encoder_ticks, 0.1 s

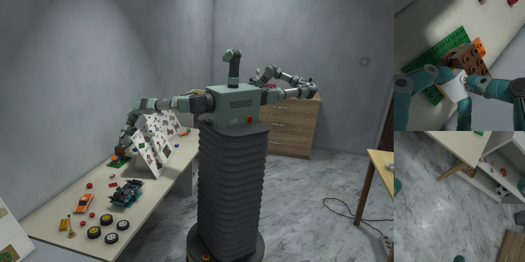R joints 90 101 -63 134 -100 86 -127, 348 -379 393, 51 30 -81, 70 -69 19, 142, tips 0 -82 147, 71 41 147, -71 41 147. L joints 80 36 -121 39 -131 112 104, 489 556 99, -46 49 -74, -51 54 67, 26, tips 0 18 142, 23 -4 144, -22 -4 144. Torso joints 428. Base. Camera -1285 886 901, 83 -42 -37, -44 -90 2
3072,3198,1328,3574,913,3031,598,142,0,-82,147,71,41,147,-71,41,147,2955,2455,676,2491,555,3319,3228,26,0,18,142,23,-4,144,-22,-4,144,428,0,0,2048

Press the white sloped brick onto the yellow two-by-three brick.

3073,3202,1326,3574,915,3029,595,142,0,-82,147,71,41,147,-71,41,147,2958,2461,676,2504,553,3320,3234,32,0,23,143,26,-7,144,-25,-7,144,428,0,0,2048
